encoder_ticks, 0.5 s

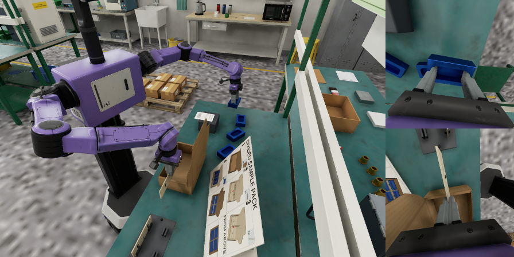R joints 98 25 71 92 -57 -88 -19, 508 -64 142, 0 0 -100, -94 -34 0, 2. L joints 138 92 29 77 -64 -83 23, 429 650 121, 12 3 -99, -22 97 0, 59. Torso joints 797. Base. Camera 916 -433 820, -48 61 -63, 79 61 0
3161,2333,2852,3093,1395,1049,1829,2,3620,3090,2380,2925,1318,1101,2308,59,797,0,0,2048

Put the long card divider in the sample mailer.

3130,2115,2862,2976,1403,1064,1924,0,3622,3094,2383,2929,1314,1097,2311,69,799,0,0,2048
